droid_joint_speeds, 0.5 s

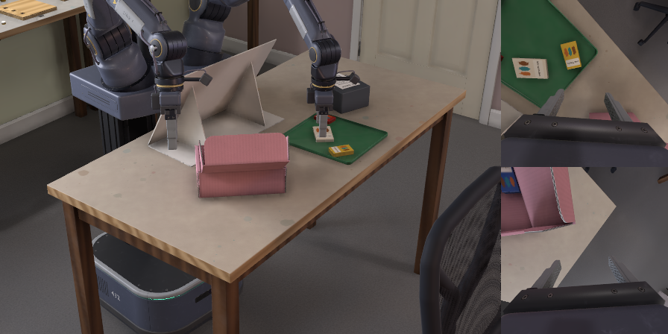R joints 14 32 3 80 -34 55 -46, 559 -384 1045, 18 -15 -97, 74 -63 23, 92. L joints -9 62 -2 65 -22 58 64, 607 123 915, 0 0 -100, 70 -71 0, 78. Torso joints 586. Base. Camera 1837 -1409 1897, -61 62 -50, 71 70 0

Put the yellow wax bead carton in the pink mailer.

[0.00, 0.00, 0.00, 0.00, 0.00, 0.00, 0.00, 0.17, 0.20, 0.05, -0.11, -0.14, 0.11, -0.02, 0.17, 0.36, 0.000, 0.000, 0.000, 0.000]
